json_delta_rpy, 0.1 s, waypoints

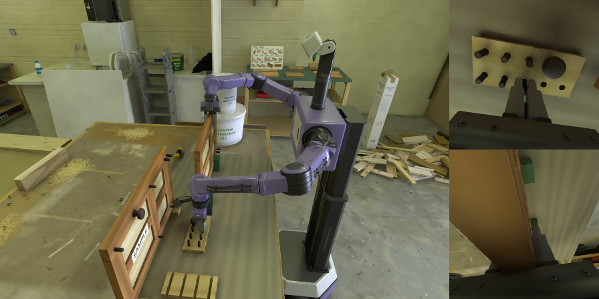R 554 13 284, 0 38 -92, -100 0 0, 28. L 524 468 63, 0 0 -100, 0 -100 0, 9. Base. Camera 358 1207 866, 9 -86 -51, -99 -10 0

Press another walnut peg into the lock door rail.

{"right": {"position": {"x": 3.3, "y": 0.1, "z": -13.1}, "rotation": {"roll": 0.4, "pitch": 0.2, "yaw": -0.1}, "grip": 0.19}, "left": {"position": {"x": 1.7, "y": -1.5, "z": 32.8}, "rotation": {"roll": -0.1, "pitch": -0.3, "yaw": 0.5}, "grip": 0.00}}
